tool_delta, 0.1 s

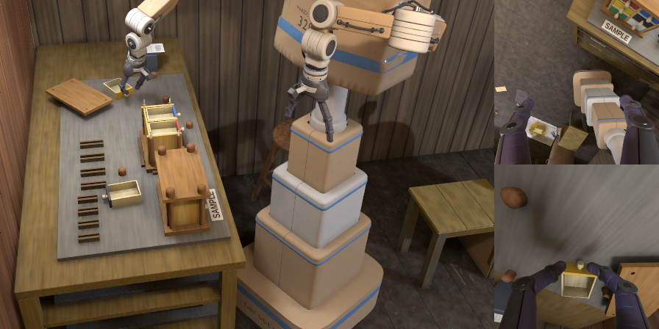R -367 1139 1907, -20 95 24, -71 3 -71, 30, tips 0 -24 146, 0 23 146. L 202 883 1329, 0 100 0, -69 0 73, 126, tips 0 75 146, 0 -74 147. Base. Camera 1205, 3 61 79, 100 -4 0

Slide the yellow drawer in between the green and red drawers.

R486509508499497508501t500500500i500500501 L500500500 B500500500
